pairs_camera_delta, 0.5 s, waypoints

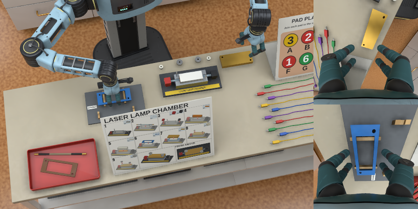R -184 -42 1951, 1 39 92, 16 91 -39, 70, tips 19 -43 131, 19 43 131, -19 42 131, -19 -43 131. L 394 -242 1926, 1 38 92, -47 -81 35, 50, tips 19 33 131, 19 -33 131, -19 -33 131, -19 33 131. Base. Camera 2625, -1 -39 -92

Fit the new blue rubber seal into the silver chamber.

R: position x=+0 y=+7 z=+15 rotation rx=-0.1 ry=+0.1 rz=+0.0 grip=+1 thumb thumb_x=+0 thumb_y=+0 thumb_z=+0 index index_x=+0 index_y=+0 index_z=+0 middle middle_x=+0 middle_y=+0 middle_z=+0 ring ring_x=+0 ring_y=+0 ring_z=+0 | L: position x=+0 y=+0 z=+0 grip=+1 thumb thumb_x=+0 thumb_y=+1 thumb_z=+0 index index_x=+0 index_y=+0 index_z=+0 middle middle_x=+0 middle_y=-1 middle_z=+0 ring ring_x=+0 ring_y=+1 ring_z=+0 | base forward=+0 left=+0 turn_left=+0.0
